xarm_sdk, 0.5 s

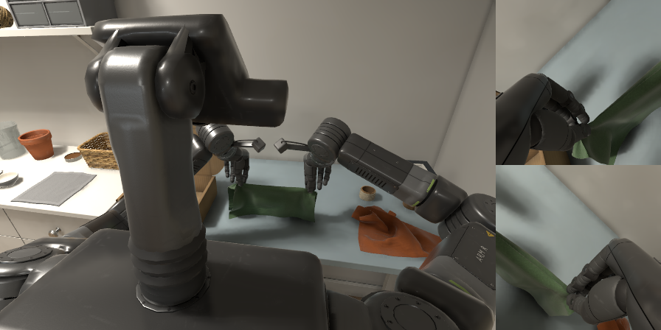R 551 -147 121, 0 0 -100, 100 9 0, 0, tips 14 37 124, 20 49 125, 4 47 125, -12 47 122, -27 49 109. L 555 52 120, 0 0 -100, -99 14 0, 0, tips 17 -42 125, 22 -56 125, 4 -49 127, -12 -47 122, -27 -49 109. Base. Camera -103 -110 567, 85 18 -50, 18 -98 -4
right.set_servo_cartesian([550.6, -147.3, 121.1, -179.9, -0.2, 95.3])
right.set_gripper_position(0)
right.move_thumb(14.0, 36.6, 123.9)
right.move_index(19.9, 48.5, 124.9)
right.move_middle(4.1, 46.8, 125.0)
right.move_ring(-12.4, 46.6, 122.1)
right.move_little(-27.1, 49.2, 109.4)
left.set_servo_cartesian([555.0, 52.5, 119.7, 179.7, -0.1, -98.3])
left.set_gripper_position(0)
left.move_thumb(16.8, -42.3, 124.7)
left.move_index(21.7, -55.9, 125.3)
left.move_middle(4.3, -48.9, 126.6)
left.move_ring(-12.4, -47.2, 121.9)
left.move_little(-27.2, -49.1, 109.3)
base.move(0.0, 0.0, 0.0)

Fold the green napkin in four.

right.set_servo_cartesian([491.9, -146.4, 52.5, -179.9, -0.2, 95.3])
right.move_thumb(16.7, 50.2, 119.5)
right.move_index(19.5, 40.0, 121.3)
right.move_middle(4.7, 43.7, 123.7)
right.move_little(-27.0, 49.1, 109.4)
left.set_servo_cartesian([496.3, 53.8, 51.8, 180.2, -0.1, -98.3])
left.move_thumb(16.6, -57.6, 118.6)
left.move_index(20.8, -48.1, 122.5)
left.move_middle(4.8, -42.3, 122.9)
left.move_little(-27.1, -49.1, 109.3)
